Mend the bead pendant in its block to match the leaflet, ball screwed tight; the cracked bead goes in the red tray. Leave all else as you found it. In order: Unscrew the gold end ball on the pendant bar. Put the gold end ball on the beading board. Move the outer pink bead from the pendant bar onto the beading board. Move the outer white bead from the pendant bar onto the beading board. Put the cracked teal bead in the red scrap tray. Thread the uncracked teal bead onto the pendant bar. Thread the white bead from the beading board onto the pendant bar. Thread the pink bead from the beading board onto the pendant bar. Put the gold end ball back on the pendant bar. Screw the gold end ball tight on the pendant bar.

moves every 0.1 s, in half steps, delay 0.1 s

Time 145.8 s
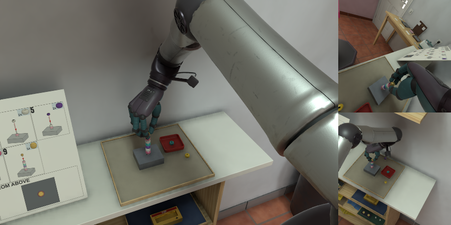C535 R488625409500600500434500425008t515534624i524557626m507558626r490540566l478540559e516524360

Rt501506498i499495498m500496498r500500498l501500499
R502500499500518500500t501509497i498492498m500493497r500500497l501500497
R504498498500548500500t501509497
R504498498500582500500r500500497e520438486
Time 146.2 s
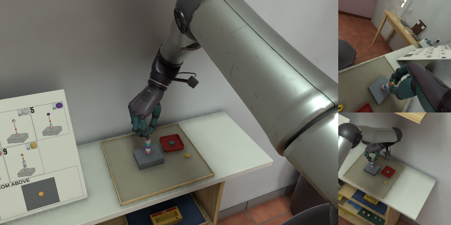C535 R488625409500600500430500428006t515536624i524557626m507557625r490540564l479540557e516524360

R505498497500610500500m499495498r500500497l500500498
R505498497501626502500l500500498
R505498497501632502500r500500497l500500498
R504498498501634502500i499493497l500501498
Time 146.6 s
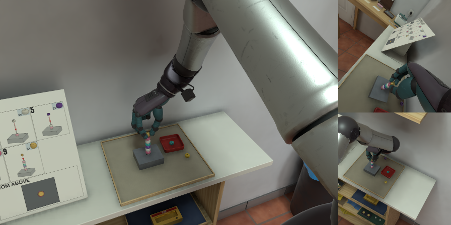C535 R488625409500600500401500485005t515536624i524557626m506557625r491540561l479540555e519512357

R504500498500632500500r499500497l500501498
R504498498500624500500
R504498498499610498500t500509497m500497498r500501498l500501498
R501498497499600498500
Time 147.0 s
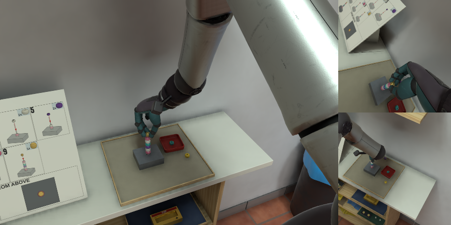C535 R488625409499600500419499559005t515536624i524556625m506555625r490540558l479541553e519500349

R501498497499596498500
R501498497501598497500t501507497i498495498m501499499r499501499
R499496498502604499500t501505499i498496499m501499500
R499496498502614499500r499502499
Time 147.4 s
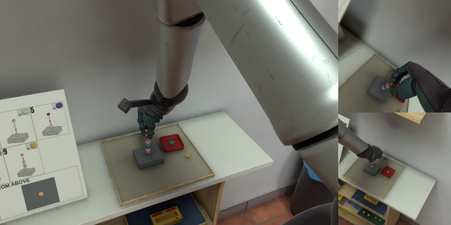C535 R488625409500600499466501594005t514536623i524556625m506556624r490542557l478541551e507498340

R499496498502624499500t501507498i499494498m500498499e376562399
R499498498502632499500t502508498m500497499
R499500498502634499500t502509497i499493497m499496498
R500500500502636499500i498494498
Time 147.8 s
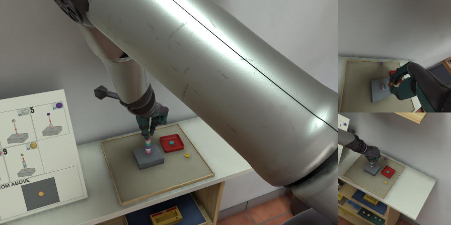C535 R488625408500600500539500592005t514536624i524556625m507556625r489543556l478542551e485507323

R501500502500636500500
R501500502499618498500t501505499i499497499m500498499
R501500502499586498500t500499500i501500500m501500500
R503500501499552498500t500498500i501502500m501503500
